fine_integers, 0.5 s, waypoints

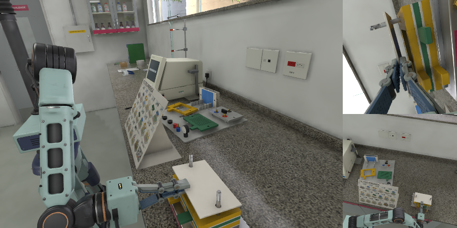R 388 -516 124, 100 2 -10, -10 1 -100, 2. Base. Camera 268 -865 498, 27 87 -41, 95 -32 -7
38807,-51550,12374,-12837,12666,-11395,240,0,0,0

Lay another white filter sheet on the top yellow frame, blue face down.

38748,-51551,10879,-12887,12703,-11338,20,-15,-5,0
